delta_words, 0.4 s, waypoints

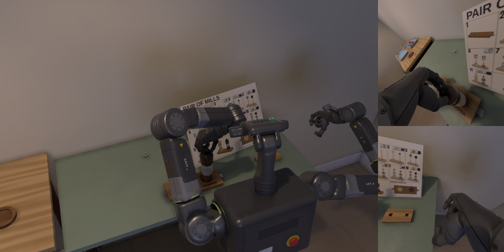R 536 989 1174, -39 92 -3, -6 0 100, 29, tips 16 17 107, 16 77 107, 6 43 74, -10 40 66, -21 40 59. L 54 971 1040, -1 100 0, 99 0 -15, 19, tips 15 -27 124, 24 -62 126, 6 -61 126, -10 -40 66, -22 -39 59. Base. Camera 1164, -1 63 78, 100 2 0

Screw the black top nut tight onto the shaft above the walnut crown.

R right 0 tipaway 0t500500500i500500500m500500499r500500500l500500500 L down 1 cw 39 tipright 1 close 19t504466486i498515494m499515492r500500497l501500497 B500500500
